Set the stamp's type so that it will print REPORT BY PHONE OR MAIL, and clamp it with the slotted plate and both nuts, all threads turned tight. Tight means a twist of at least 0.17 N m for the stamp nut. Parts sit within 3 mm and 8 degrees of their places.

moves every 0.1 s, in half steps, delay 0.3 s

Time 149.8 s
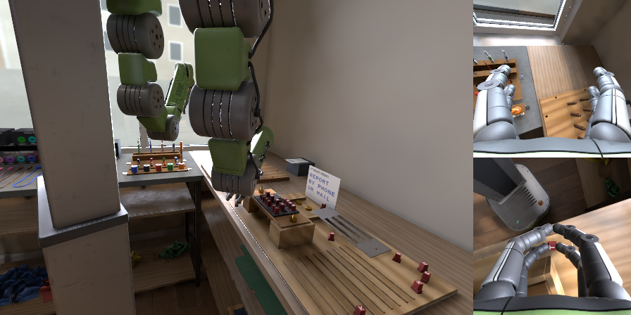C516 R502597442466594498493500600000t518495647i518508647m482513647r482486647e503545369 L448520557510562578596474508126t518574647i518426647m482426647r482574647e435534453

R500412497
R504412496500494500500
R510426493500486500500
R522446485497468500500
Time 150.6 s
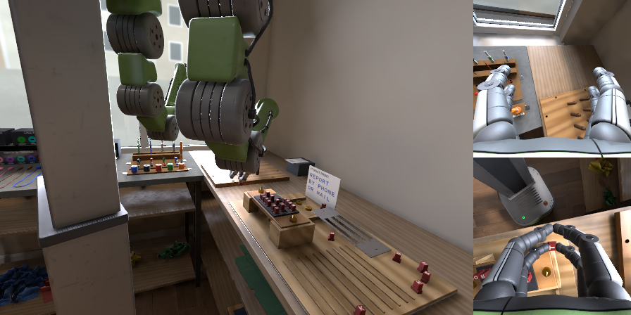C516 R506573440467594492476500597000t518496647i518508646m482512647r482487646e504532372 L448520557510562578596474508126t518574647i518426647m482426647r482574647e435534453

R577498460501396499500
R581498459501390499500e504446501 Le500502500
R583500460500388497500e500476492
R580500466500394497500e495504482
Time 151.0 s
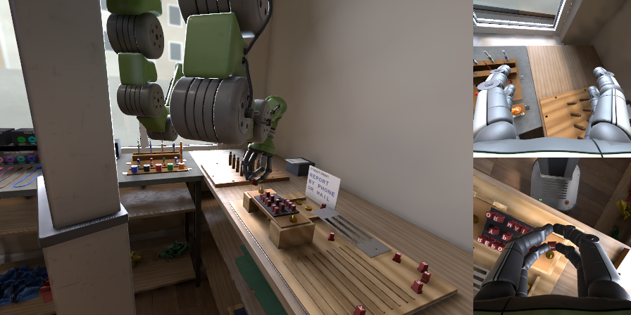C516 R521571431479594473420499559000t518496646i518508646m482512647r482487646e507515375 L448520557510562578596474508126t518574647i518426647m482426647r482574647e435534453

R566504472500414497500e494518478
R549506480500436497500e495520479 Le501496499
R527516489500464497500
R510522496t500502499
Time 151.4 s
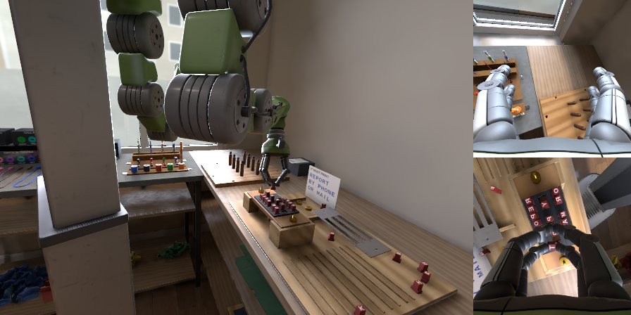C516 R539572423504594466401499486000t518496646i518508646m482512647r482487646e507510373 L448520557510562578596474508126t518574647i518426647m482426647r482574647e435535453

R500522497
R500512500
R499506499
R500502497
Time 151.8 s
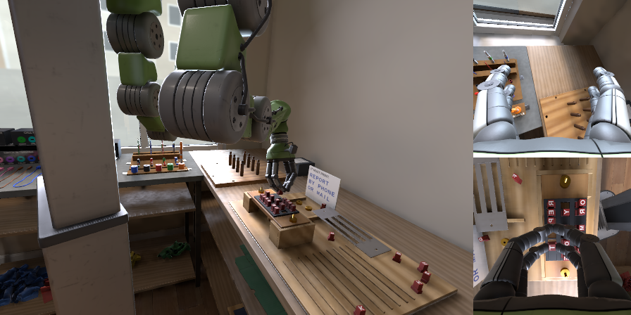C516 R544575421512594468407500464000t518495646i518508646m482512647r482487646e506514370 L448520557510562578596474508126t518574647i518426647m482426647r482574647e435534453

hold
hold
hold
hold
hold
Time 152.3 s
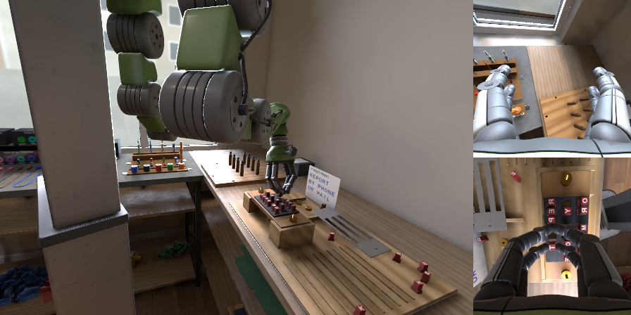C516 R544577422512594468407500464000t518495646i518508646m482512647r482487646e506515370 L448520557510562578596474508126t518574647i518426647m482426647r482574647e435534453

R498506496501500501500
R498512496
R500512494i500497498
R500510497
R500508497
R500506497
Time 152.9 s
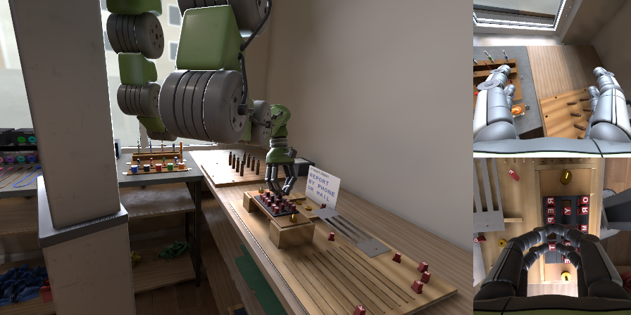C516 R544579421512594468407500464000t518495646i518508646m482512647r482487646e506516370 L448520557510562578596474508126t518574647i518426647m482426647r482574647e435534453

Ri500496499
hold
R500500497
hold
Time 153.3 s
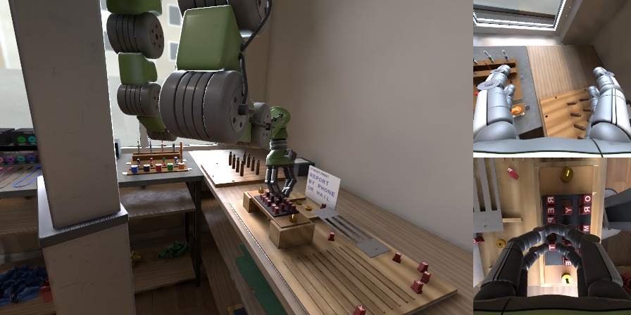C516 R544580421512594468407500464000t518495646i518508646m482511646r482487646e506517370 L448520557510562578596474508126t518574647i518426647m482426647r482574647e435534453

hold
R499500499500498500500t500498500i500500499m500498499r500503499
Rt500490501i500507501m500503500r500498500
R500498497t500486500i500511501m500507500r500495500
R500494497t500488500i500510501m500508500r500495500
R498482496500502500500t500494500m500508501
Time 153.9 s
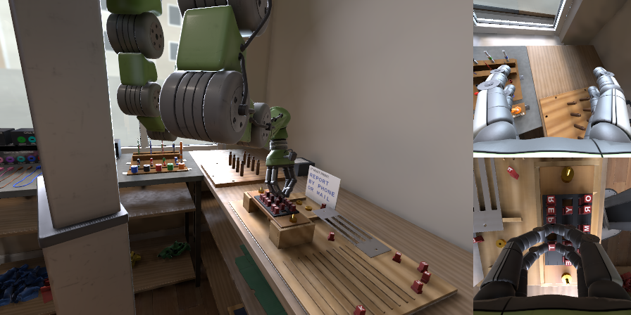C516 R544580422512594468407500464000t518494646i518509646m482511646r482487647e506517370 L448520557510562578596474508126t518574647i518426647m482426647r482574647e435534453

R501472496m500506501
R512472487503506500500m500501501
R531480474504514501500m500499500
R557490455507528501500t500501500i500499500
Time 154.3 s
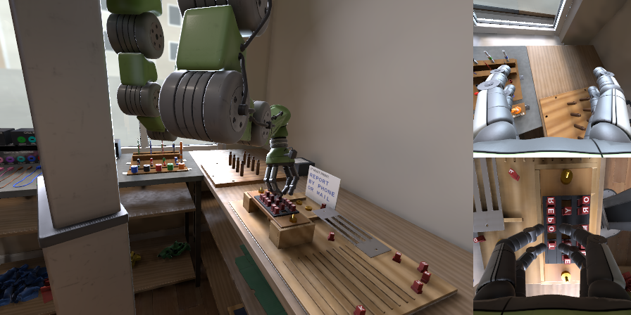C516 R544579422512594468407500464022t518481646i518519647m482518646r482482647e506516370 L448520557510562578596474508126t518574647i518426647m482426647r482574647e435534453

R583498436511540503500
R600502421514548503500
R608502415516552501500
R613500414516554498500
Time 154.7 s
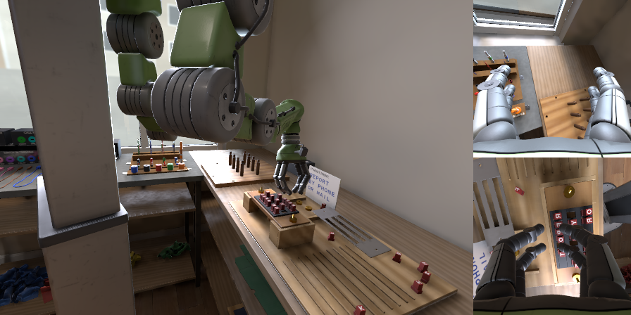C516 R550574417508595470403500475023t518481647i518519647m482519647r482481647e508515367 L448520557510562578596474508126t518574647i518426647m482426647r482574647e435534453

R613500414515556495500
R611502415514556494500
R610508417513554493500e556504479
R608530418514554491500
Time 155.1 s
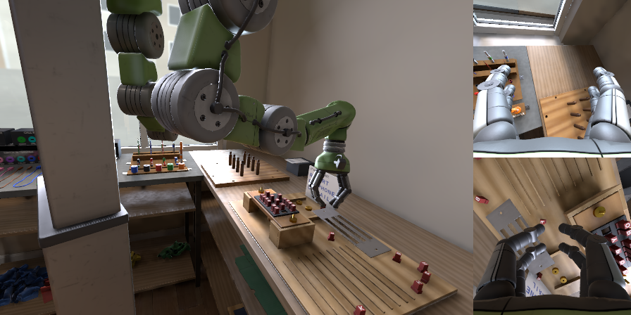C516 R576575398496598483402499518021t518481647i518518647m482519647r482481647e516517362 L448520557510562578596474508126t518574647i518426647m482426647r482574647e435534453

R604556423512552490500
R589566436510544490500
R565562452507532490500
R538550472504520493500
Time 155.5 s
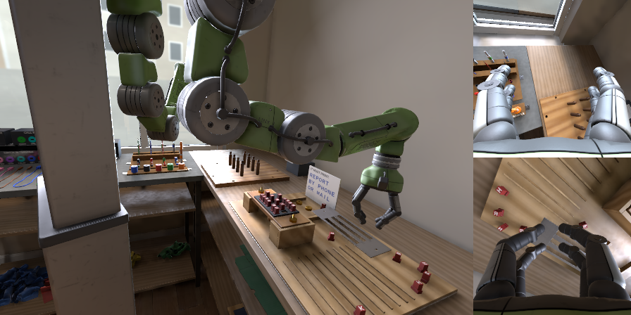C516 R599580381495600495417499556021t518481647i518518647m482519647r482481647e529519357 L448520557510562578596474508126t518574647i518426647m482426647r482574647e435534453

R517536488
R503522500500502497500
R499512501
R497506500
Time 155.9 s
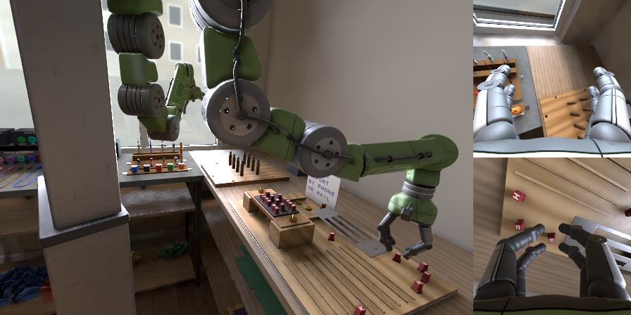C516 R612592372499600500431499572021t518481647i518518647m482519647r482481647e538524353 L449520557510562578596474508126t518574647i518426647m482426647r482574647e435534453

R497504500
hold
hold
hold
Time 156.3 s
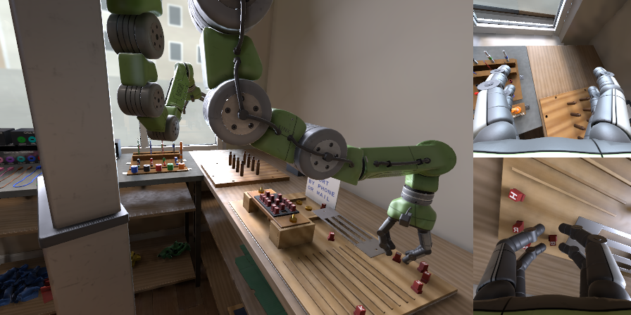C516 R612595372499600500431500572021t518481647i518518647m482519647r482481647e538525354 L448520557510562578596474508126t518574647i518426647m482426647r482574647e435534453

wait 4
R497510500501498499500t500505500i500495500m500495500r500505500
R496520499501496499500
R496516499t500505500i500494500m500495500r500505500
Rt500505500i500494500m500495500r500505500
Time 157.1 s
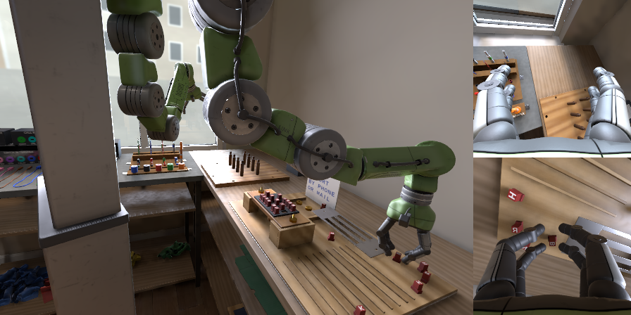C516 R612595372500600500431500572021t518482647i518518647m482519647r482481647e538525354 L448520557510562578596474508126t518574647i518426647m482426647r482574647e435534453

Rt500505500i500494500m500495500r500505500
Rt500505500i500494500m500495500r500506500
Rt500505500i500494500m500500499r500500499
Rt500505500m500500499r500500499
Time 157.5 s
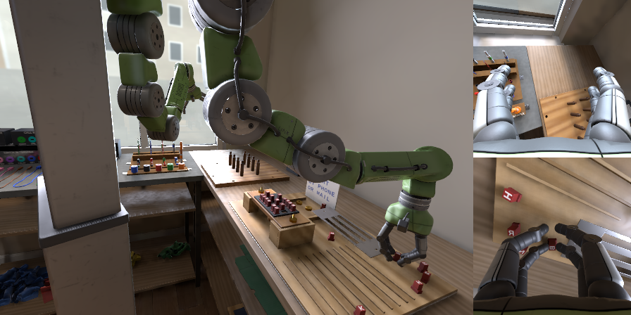C516 R612598372500600501429500571007t518489647i518511647m482513647r482487647e537527353 L448520557510562578596474508126t518574647i518426647m482426647r482574647e435534453

R499498499t500502498i500495497m500492497r500508497
R499494499t500504497i500492495m500488496r500512496
R499482499t500501498i500496497m500492498r500508498
R497464500
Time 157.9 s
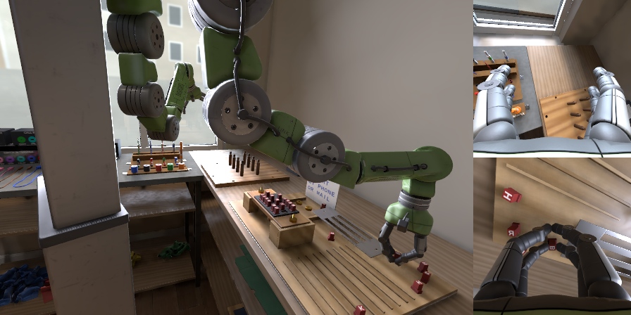C516 R612598372500600501429500571000t518493647i518507648m482513647r482487647e537527353 L448520557510562578596474508126t518574647i518426647m482426647r482574647e435534453

R490434510500494500500
R477410525499488501500
R456404546500476500500
R435416568500466500500
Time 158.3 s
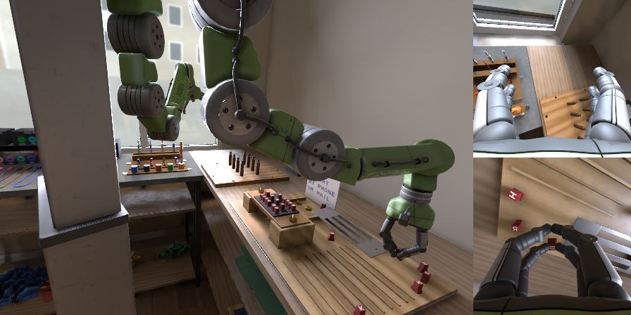C516 R612593372500600501429500571000t518493646i518506646m482512647r482488647e537526353 L448520557510562578596474508126t518574647i518426647m482426647r482574647e435534453

R419446585499458501500e455478521 Le501502501
R412474593499452501500
R405492594500450503500
R402498591500452503500
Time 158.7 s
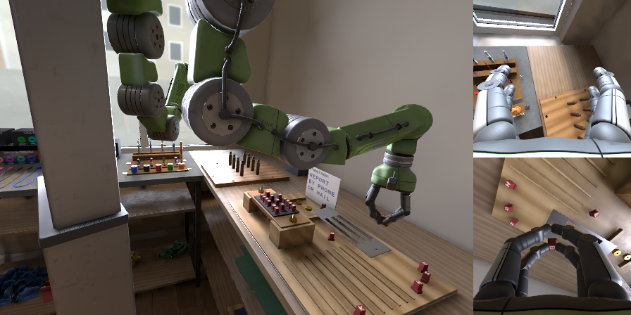C516 R601574384501600500417501555000t518493646i518506646m482512647r482488647e530521356 L448520557510562578596474508126t518574647i518426647m482426647r482574647e435534453

R397500584501452501500
R391500573501450501500
R381500549501450501500
R375500521501452501500
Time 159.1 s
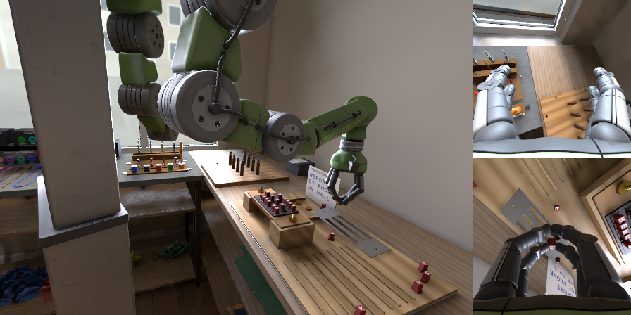C516 R581572404501600499403501523000t518493646i518506646m482512647r482488647e520520359 L448520557510562578596474508126t518574647i518426647m482426647r482574647e435535453

R386500477501454501500
R408500440500456503500
R438504432500466503500e448508439
R465508444500476503500e464516457 Le501498499
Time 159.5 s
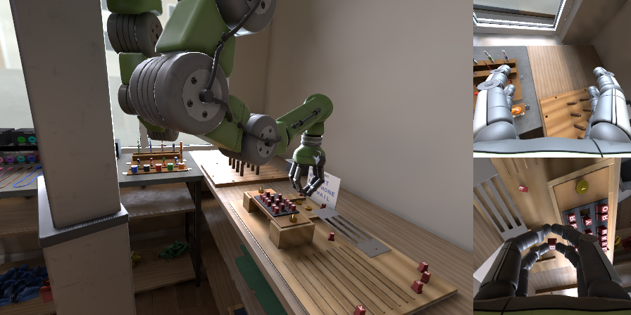C516 R556572412501600500401501487000t518493646i518506646m482512647r482488647e507522356 L448520557510562578596474508126t518574647i518426647m482426647r482574647e435535453

R485518466499486501500e481514479
R495524487e493510493
R498524496
R499514499
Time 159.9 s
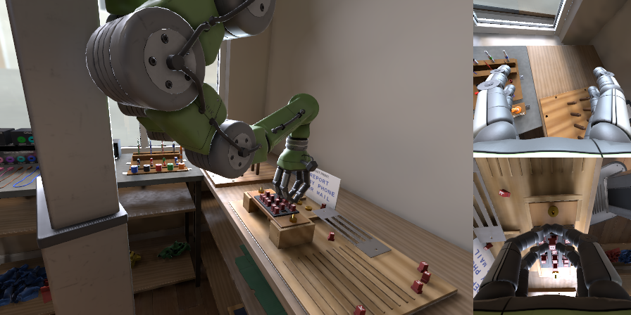C516 R544573400501600501406501465000t518493646i518506646m482512647r482488647e495523343 L448519557510562578596474508126t518574647i518426647m482426647r482574647e435535454

R499506499
R500502497
hold
R500500497
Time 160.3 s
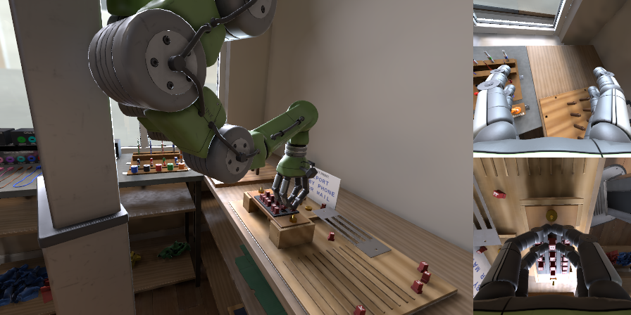C516 R544578400500600500407500464000t518493646i518506646m482512647r482488647e494525342 L448520557510562578596474508126t518574647i518426647m482426647r482574647e435535454

hold
hold
hold
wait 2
R500500497
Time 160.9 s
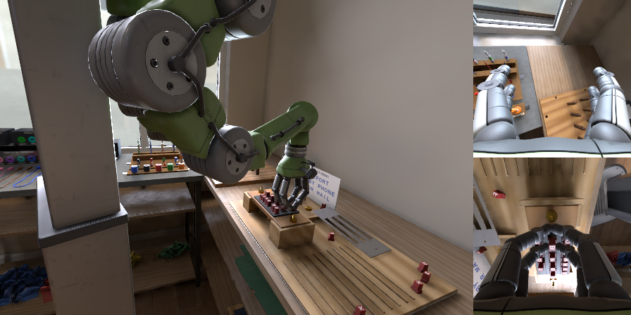C516 R544578400500600500407500464000t518493646i518506646m482512647r482488647e494526342 L448520557510562578596474508126t518574647i518426647m482426647r482574647e435535454

hold
R500500497
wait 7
R500506497501500501500
R501512496
R500512494
R498510496
R499508499
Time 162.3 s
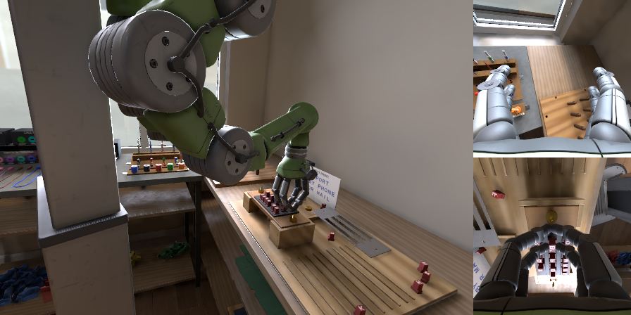C516 R544579400500600500407500464000t518493646i518506646m482512647r482488647e494526342 L448520557510562578596474508126t518574647i518426647m482426647r482574647e435535454

R499506499
R499504499
hold
R500500497
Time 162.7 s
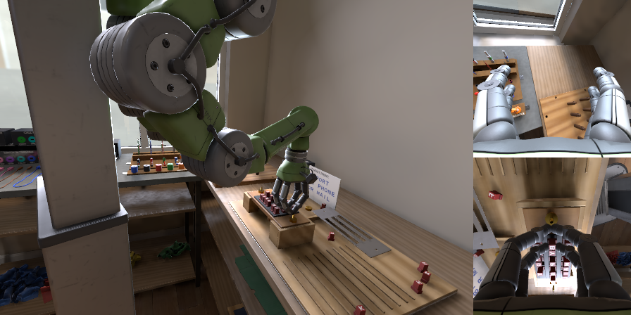C516 R544581399500600500407500464000t518493646i518506646m482512647r482488647e494527342 L448520557510562578596474508126t518574647i518426647m482426647r482574647e435535454

hold
hold
hold
Rt500499500i500501500m500496498r500504498
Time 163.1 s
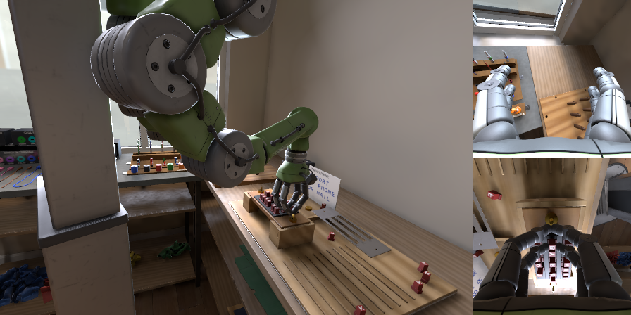C516 R544582399500600500407500464000t518493646i518506646m482512647r482488647e494527342 L448520557510562578596474508126t518574647i518426647m482426647r482574647e435535454

R500498497t500493501i500507501m500502499r500498499
R500494497t500490501i500512501m500506499r500494499
R499482499t500491501m500507500
R500472500500502500500t500495500i500507500r500495500
R509472511m500502500r500498500
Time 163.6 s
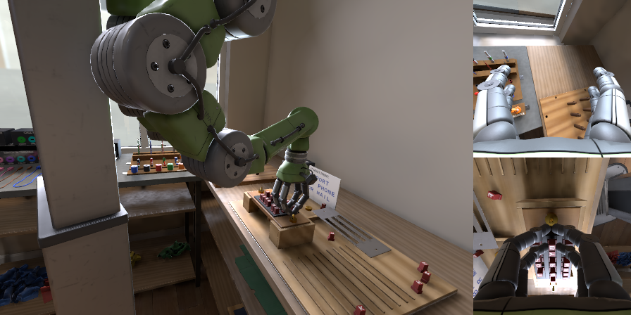C516 R544581399500600500407500464005t518488646i518509646m482513647r482486647e494527342 L448520557510562578596474508126t518574647i518426647m482426647r482574647e435535454

R522480526500504500500
R548490548500506500500
R575496561500510500500
R606498548501512499500
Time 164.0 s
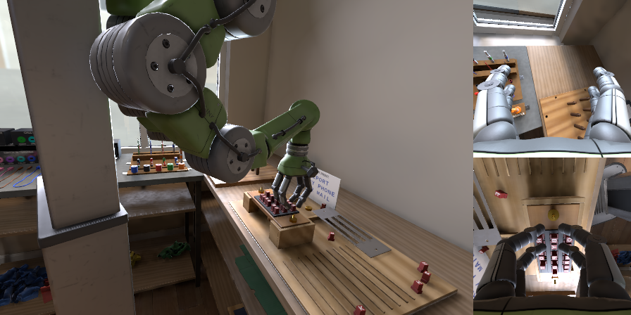C516 R545577400500600500406500465020t518482647i518518647m482519647r482482647e495525343 L448520557510562578596474508126t518574647i518426647m482426647r482574647e435535454

R628498520501512499500
R635498483501514499500
R632498452501514499500
R624498428501514499500
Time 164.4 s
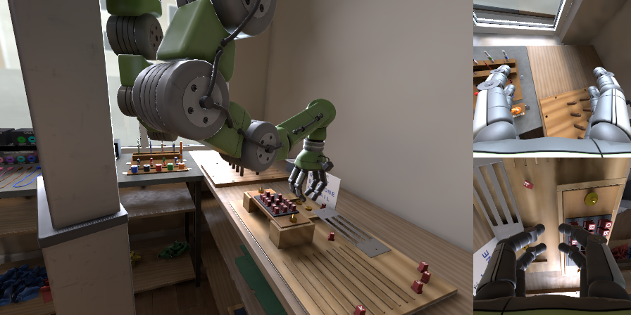C516 R564576412499600500404499472021t518481647i518518647m482518646r482482647e508525356 L448520557510562578596474508126t518574647i518426647m482426647r482574647e435535454

R618500414500514497500
R611502407500514497500
R608506404500514497500
R605530401500514497500e570486479 Le501498501
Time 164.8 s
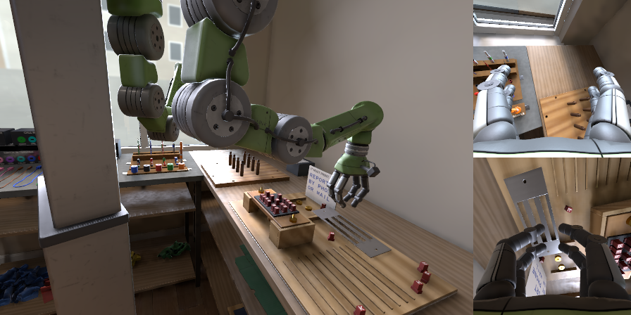C516 R591576402499600500402499482021t518481647i518518647m482518646r482482647e525521362 L448520557510562578596474508126t518574647i518426647m482426647r482574647e435535453

R598556403500512497500
R580566416500510497500
R561562436500508497500
R534550461500506497500
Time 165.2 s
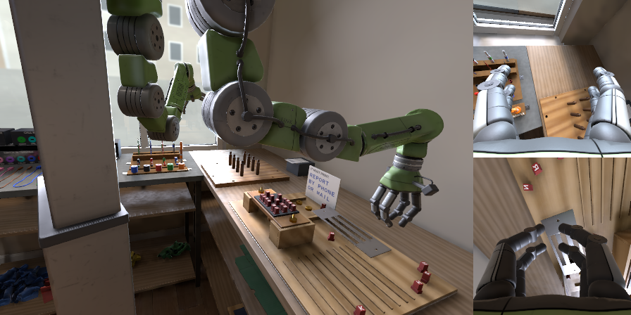C516 R614580382499600500400499492021t518481647i518518647m482518646r482482647e540518359 L448520557510562578596474508126t518574647i518426647m482426647r482574647e435535453

R514536483
R501522493
R497512497
R499508499
